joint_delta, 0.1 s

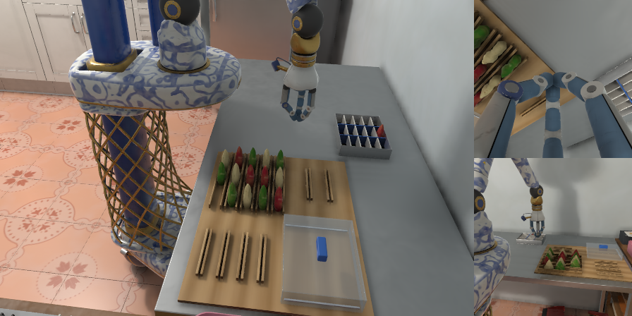R joints 7 29 -20 123 21 31 -63, 411 -153 128, 2 1 -100, 94 33 2, 0, tips 0 -7 147, 6 4 148, -7 4 147. Torso joints 579. Base. Camera 354 -1044 629, -10 80 -60, 99 13 2

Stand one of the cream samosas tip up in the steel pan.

R512495502513502491486500t500505498i494497497m505497497 B500500500
